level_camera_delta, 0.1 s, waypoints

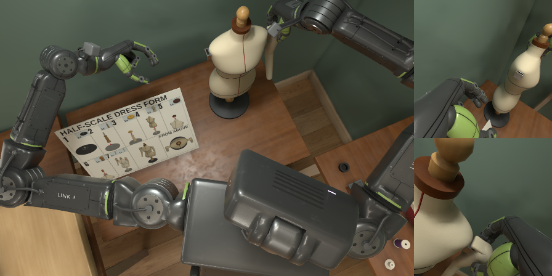R 188 698 497, 0 100 3, -35 -3 94, 31, tips 15 24 125, 24 70 126, 6 70 125, -10 43 56, -22 41 51. L -167 693 374, 67 70 -24, -26 -9 -96, 44, tips 15 -17 124, 24 -76 125, 7 -76 125, -10 -40 66, -21 -39 59. Base. Camera 1109, -1 97 26, 100 1 0

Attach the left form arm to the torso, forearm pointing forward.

R500488500500500500507t500496500i500505500m500505500r500499500l501499501 L493519479505517500499t500499500i500501500m500500500r500500499l500500499 B500500500
